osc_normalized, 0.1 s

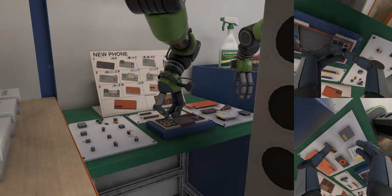R 297 -292 87, 0 0 -100, -87 50 0, 65, tips 0 -42 146, 12 40 147, -12 40 147. L 282 62 47, 1 4 -100, -26 97 4, 2, tips 0 10 129, 12 -11 131, -12 -6 130. Base. Camera -282 428 271, 87 -44 -23, -46 -89 -2

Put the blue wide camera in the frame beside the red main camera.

[0.000, 0.000, 0.000, 0.000, 0.000, 0.000, -0.04, 0.000, 0.000, 0.000, 0.000, 0.000, 0.000, 0.000, 0.000, 0.000, -0.001, -0.004, -0.015, 0.000, 0.000, 0.000, 1.00, 0.000, 0.000, 0.000, 0.000, 0.000, 0.000, 0.000, 0.000, 0.000, 0.000, 0.000, 0.000]
